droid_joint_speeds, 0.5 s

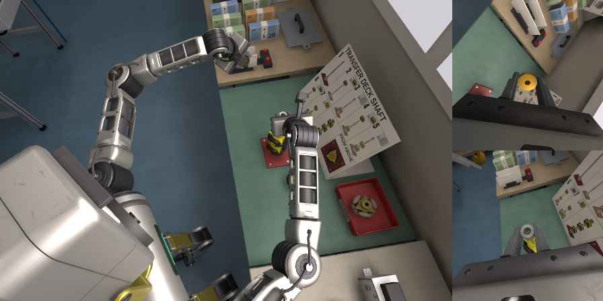R joints 82 -8 -68 51 -100 54 -14, 582 202 264, 31 69 -65, 91 -40 0, 25. L joints 101 63 -88 84 -112 75 124, 584 443 308, 57 23 -79, 79 13 60, 35. Torso joints 404. Base. Camera 237 -134 958, 16 42 -89, 86 -50 -8

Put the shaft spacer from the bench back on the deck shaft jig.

[-0.21, 0.01, -0.09, -0.01, -0.06, -0.18, -0.08, 0.86, 0.00, 0.00, 0.00, 0.00, 0.00, 0.00, 0.00, 0.77, 0.000, 0.000, 0.000, 0.000]
